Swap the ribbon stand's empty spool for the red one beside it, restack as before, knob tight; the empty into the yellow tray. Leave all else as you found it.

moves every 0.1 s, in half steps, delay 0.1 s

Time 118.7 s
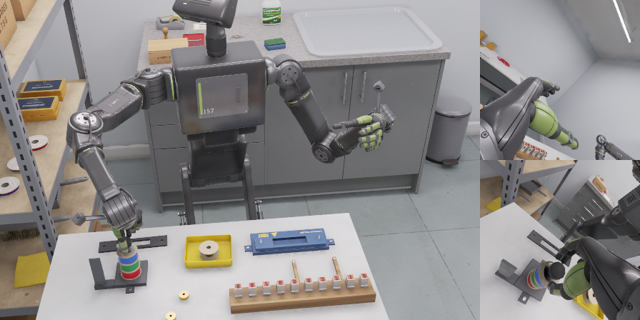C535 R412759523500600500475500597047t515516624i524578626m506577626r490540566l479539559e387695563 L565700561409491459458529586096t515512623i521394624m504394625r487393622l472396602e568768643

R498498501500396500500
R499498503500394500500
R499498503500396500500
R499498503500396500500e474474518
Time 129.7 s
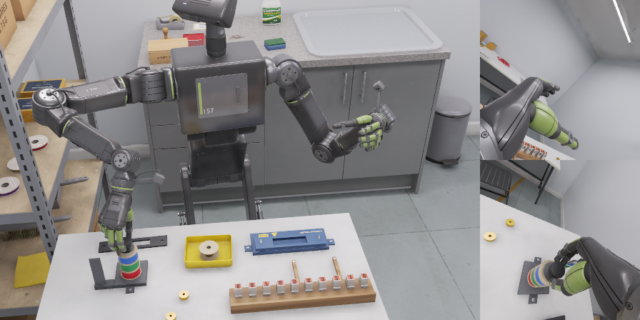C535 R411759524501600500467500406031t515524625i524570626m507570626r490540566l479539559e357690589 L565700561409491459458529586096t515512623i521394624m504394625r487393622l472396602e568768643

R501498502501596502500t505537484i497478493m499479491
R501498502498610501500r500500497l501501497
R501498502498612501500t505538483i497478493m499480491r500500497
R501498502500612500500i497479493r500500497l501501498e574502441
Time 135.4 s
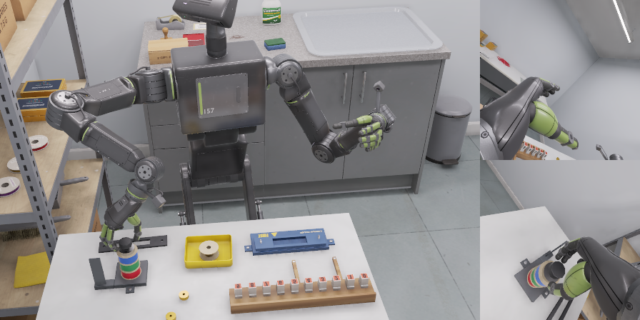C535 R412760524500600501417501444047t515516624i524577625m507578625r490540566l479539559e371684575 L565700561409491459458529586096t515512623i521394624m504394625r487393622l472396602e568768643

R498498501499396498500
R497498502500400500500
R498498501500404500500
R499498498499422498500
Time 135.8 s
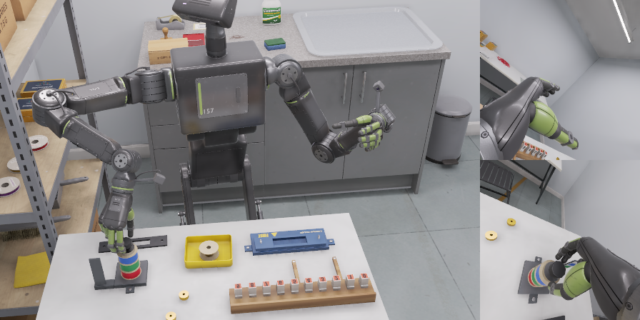C535 R412760524500600501480501402047t515516624i524577625m507578625r490540566l479539559e356691591 L565700561409491459458529586096t515512623i521394624m504394625r487393622l472396602e568768643

R499498498498458497500
R498498501499488498500
hold
hold
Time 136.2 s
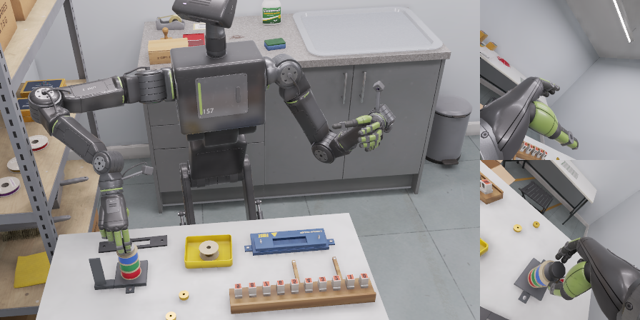C535 R412760523500600500516500401047t515516624i524577625m507578625r490540566l479539559e352693598 L565700561409491459458529586096t515512623i521394624m504394625r487393622l472396602e568768643

Rt500505500i500495500m500496500
hold
Ri500495500m500496500
Rt500504500i500495500m500496500
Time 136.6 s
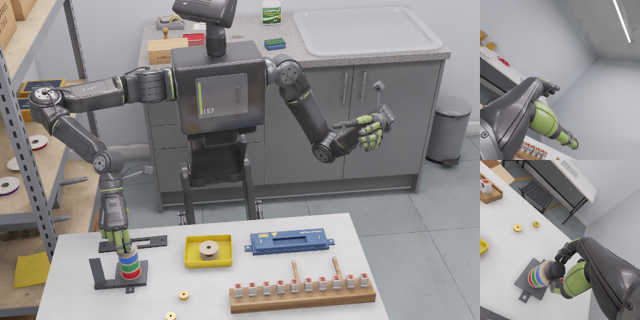C535 R412760524500600500516500401039t515520624i524573625m507574625r490540566l479539559e352694598 L565700561409491459458529586096t515512623i521394624m504394625r487393622l472396602e568768643

Ri500495500m500496500
R501498502500502500500t500503500i500499500m500496500
Rt500504500m500496500
R500498504500506500500m500496500
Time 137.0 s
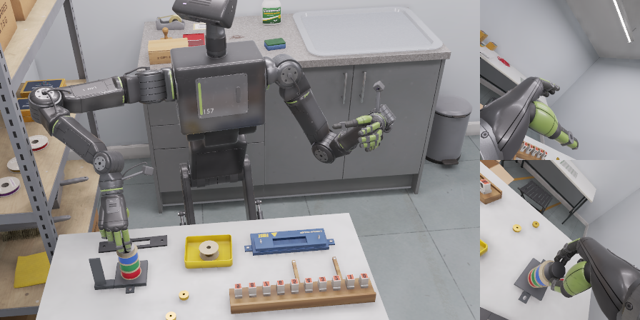C535 R412760523500600500515500401033t515523624i524570626m507570625r490540566l479539559e352693598 L565700561409491459458529586096t515512623i521394624m504394625r487393622l472396602e568768643

R499498503500516500500t500505499i499495499m500498499
R501498502500530500500t502520494i498487497m499490496r500500497l500500498e508506483
R501498502501562502500t504533487i497480494m499483493
R499498503501592502500t504534486m499483493r500500497l501500497
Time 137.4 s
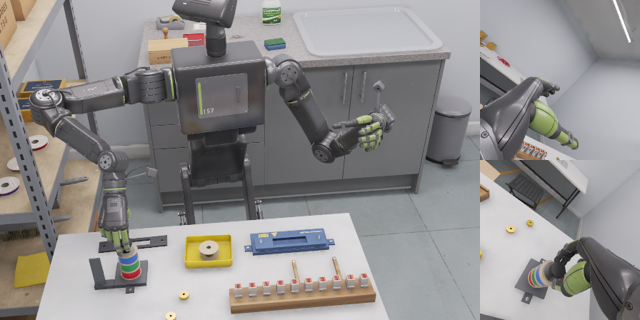C535 R412760523501600500498500400029t515526624i524569625m506569625r490540565l479539558e352694596 L565700561409491459458529586096t515512623i521394624m504394625r487393622l472396602e568768643

R501498502498606501500t503525492i498485496m499487496r500500497
R501498502498608501500r500500497l501501498
R499498503501610502500t504529489i498483495m500486494r500500497l500500498
R499498503501610502500t504533487i498482494m500484493r500500497l500500498e575492431
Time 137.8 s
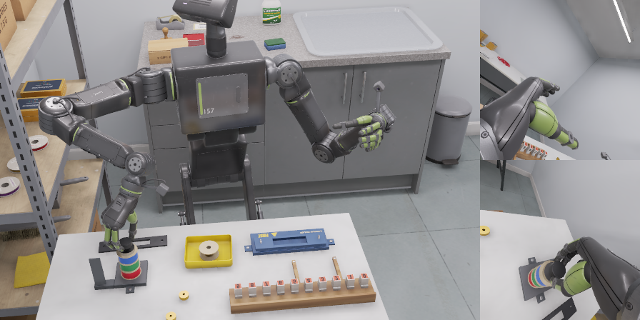C535 R412760523500600500429500430028t515526624i524569625m506568625r490540561l479540555e363693581 L565700561409491459458529586096t515512623i521394624m504394625r487393622l472396602e568768643

R498498504501610502500t503526491i498485496m500488495l500500498 Le499500498
R498498504500608500500t503527490m499487495r500501497l500501498e568486451
R498498504500608500500t503526491m499488495l500501498e563478461
R498498504498608501500t503529489i497484495m499486495e557488467
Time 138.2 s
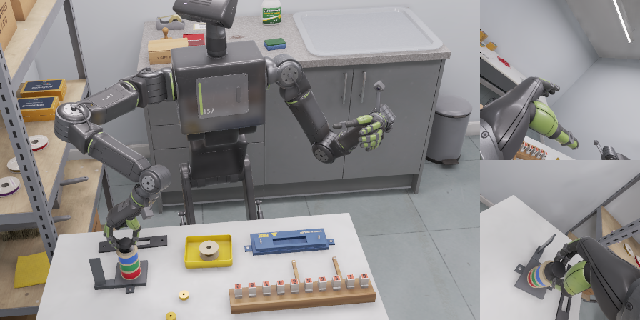C535 R412760523501600500400501502028t515526624i525568625m506568625r491541558l479540553e378691568 L565700561409491459458529586096t515512623i521394624m504394625r487393622l472396602e568768643

R498498504499608503500t504533487i497482494m500485494r499501499l500501499e550494474
R498498504500608500500t505537484i497480493m500483493
R498498504500608500500r499501499l500501499
R498498504500608500500r500502499e509522495
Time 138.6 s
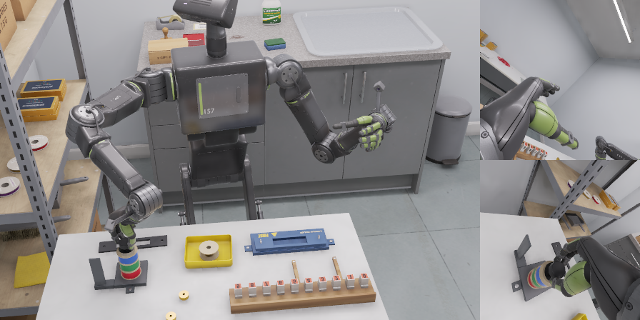C535 R412760523500600500432500574027t515526624i525568625m507568625r490542557l478541551e388689563 L565700561409491459458529586096t515512623i521394624m504394625r487393622l472396602e567768643

R496498505500608500500
R496498505499610498500
R496498505499608498500
R497498507500608500500
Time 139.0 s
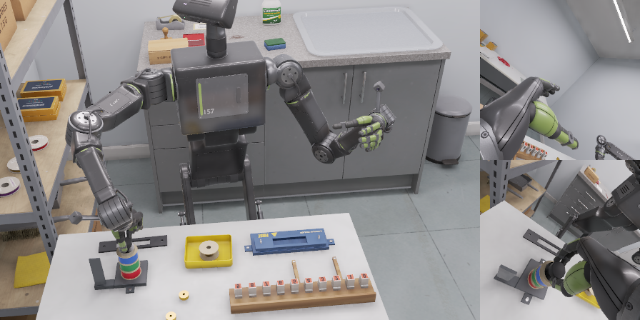C535 R412760523500600500506500600027t515526624i525568625m507568625r490543556l478542551e387694563 L565700561409491459458529586096t515512623i521394624m504394625r487393622l472396602e568768643

R499498506500610500500e443502533
R499498506500608500500
R499498506498608501500
R499498506497610499500
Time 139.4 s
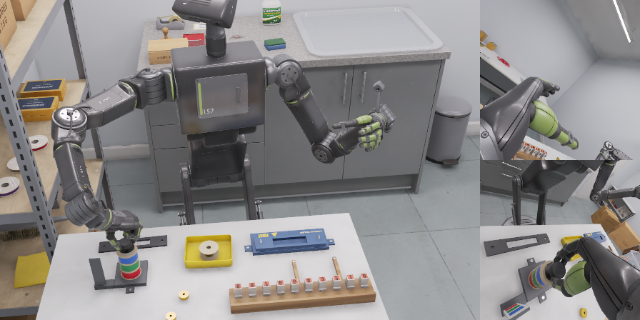C535 R412760523499600501576500565027t514526624i525567625m507568625r490543556l478542551e375695570 L565700561409491459458529586096t515512623i521394624m504394625r487393622l472396602e567768643

R499498506497610499500
R499498506497602499500
R499498503499564498500t511536484i496482494m498482492
hold
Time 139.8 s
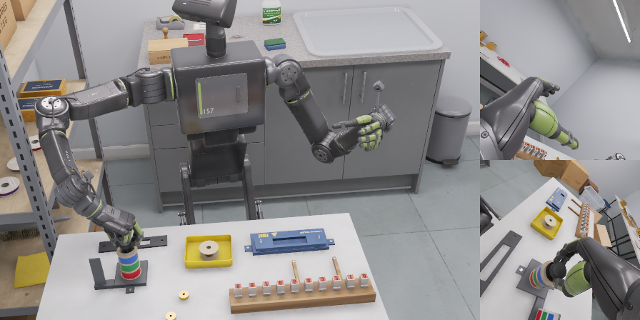C535 R412760524500600501600500497026t508527623i525566625m508570625r490543556l478542551e359694586 L565700561409491459458529586096t515512623i521394624m504394625r487393622l472396602e567768643

R500498500497506499500t516536484m498480492
hold
hold
R500498500498520501500
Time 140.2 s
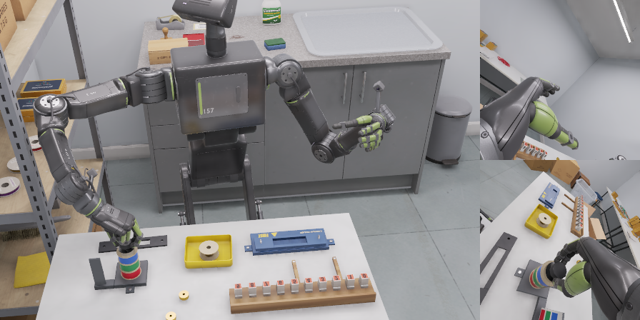C535 R412760524500600501600500493027t509527623i524567625m507569625r490543556l478542551e358695588 L565700561409491459458529586096t515512623i521394624m504394625r487393622l472396602e567768643

R500498500498536501500t516536484
R500498500498528501500
R499498498500512500500
Rt517537484
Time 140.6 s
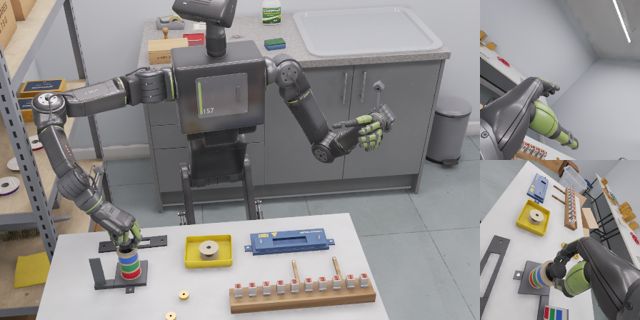C535 R412760524500600500597500477026t509527623i524567625m507569625r490543556l478542551e355695591 L565700561409491459458529586096t515512623i521394624m504394625r487393622l472396602e567768643

hold
R500498500498508501500t518537483i497481494
R500498500498524501500
R500498500498536501500
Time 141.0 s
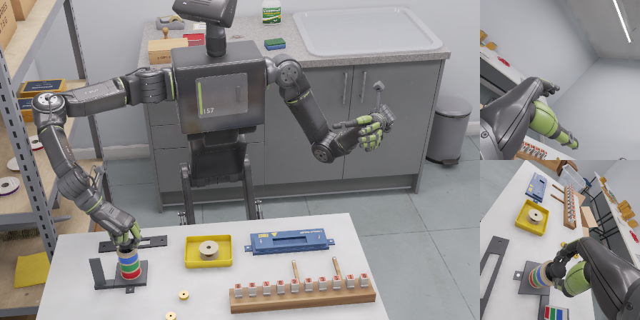C535 R412760524500600501597500475026t510527623i525567625m506569625r490543556l478542551e355695591 L565700561409491459458529586096t515512623i521394624m504394625r487393622l472396602e567768643

R498498501499528498500t520537483i495481493
R498498501499514498500
hold
hold
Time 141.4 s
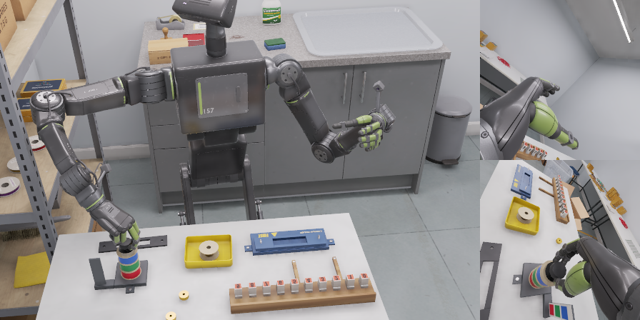C535 R412760524501600500592499460025t507528623i526565625m507569625r490543556l478542551e353695594 L565700561409491459458529586096t515512623i521394624m504394625r487393622l472396602e567768643

Rt515529490i496486495m499485494
R500496500t507510498i498495499m499495498
R500496500499504503500t500499500i500501500m500501500
R497492499t501497500i500504500m500503500
R498474501t501495500i500505500m500505500
R500450504t505482500i501516500m500517500r500498504l500498504
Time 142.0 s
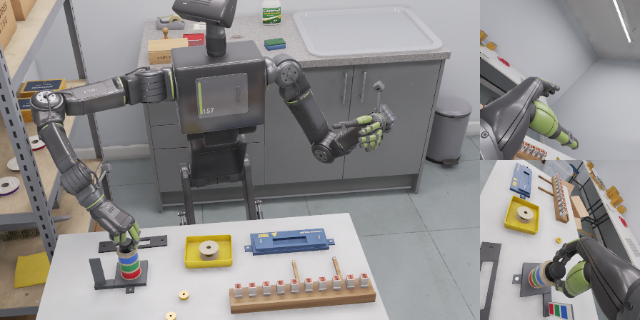C535 R412760523500600500591500459030t506525623i527568625m507571625r490543556l478542551e353694594 L565700561409491459458529586096t515512623i521394624m504394625r487393622l472396602e567768643

R503428517t506479501i498522500m500519501r500499503l500499503
R505420535t506484501i497516500m500512500r500498506l501498506
R507428557t504493501i497506500r500499504
R507446573502500499500i498500500r500500504l500500503
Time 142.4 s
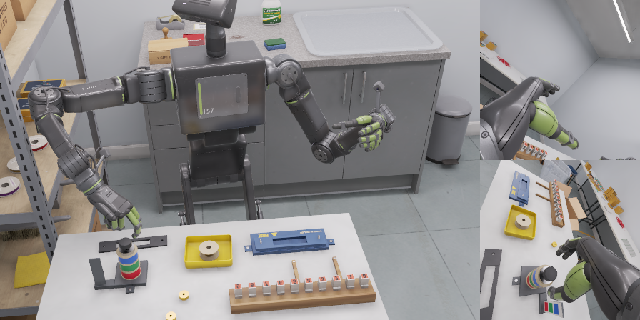C535 R412746526500600500591500459069t513506624i526589625m507589626r490542560l478540555e351693599 L565700561409491459458529586096t515512623i521394624m504394625r487393622l472396602e567768643

R507462569t501500500r500500502l500500502
R505476551r500500502
R505486527500500500500r500500502
Rr500500502l501500501
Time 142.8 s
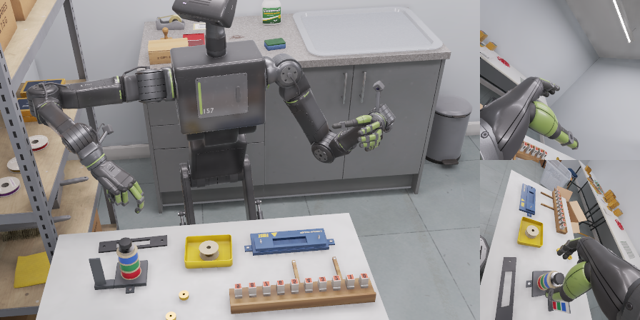C535 R413738540500600500591500459071t515504624i524589625m507589625r490541564l478539558e347695608 L565700561409491459458529586096t515512623i521394624m504394625r487393622l472396602e567768643

R501498502r500499501
Rr500499501l500500501
hold
hold
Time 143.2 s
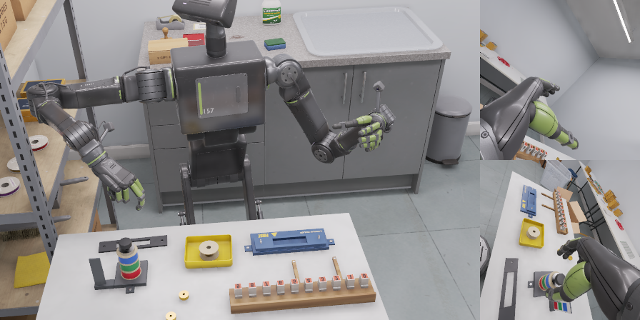C535 R413737541500600500591500459071t515504624i524589625m507589625r490540566l479539559e347696609 L565700561409491459458529586096t515512623i521394624m504394625r487393622l472396602e567768643

hold
hold
hold
hold
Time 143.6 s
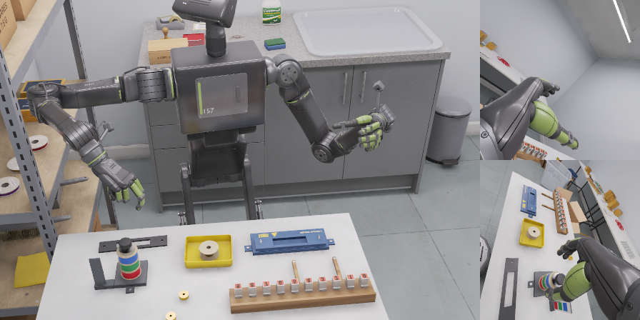C535 R413737541500600500591500459071t515504624i524589625m507589625r490540566l478539560e347696609 L565700561409491459458529586096t515512623i521394624m504394625r487393622l472396602e567768643

hold
hold
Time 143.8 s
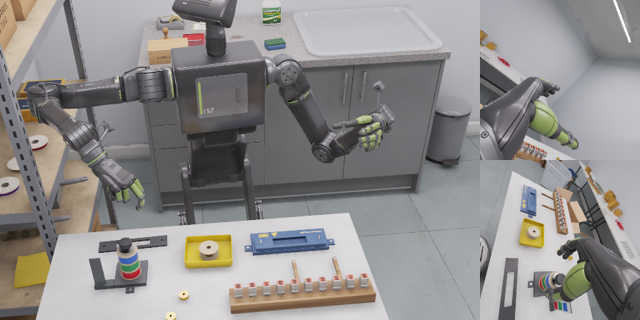C535 R413738541500600500591500459071t515504624i524589625m507589625r490540566l478539560e347696609 L565700561409491459458529586096t515512623i521394624m504394625r487393622l472396602e567768643

R502496503
done
